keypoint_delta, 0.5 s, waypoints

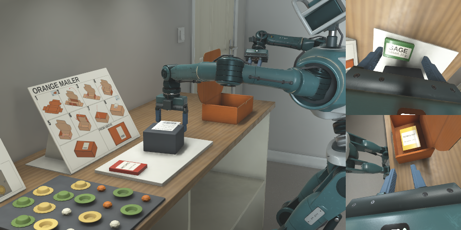R 390 371 2131, -30 71 -64, -90 1 43, 35. L -6 491 1594, 0 100 0, 92 1 -39, 95. Base. Camera 548, 0 27 96, 100 0 0

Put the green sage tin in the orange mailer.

R499500499501501502501500501 L488528506500500499500500501 B500500500
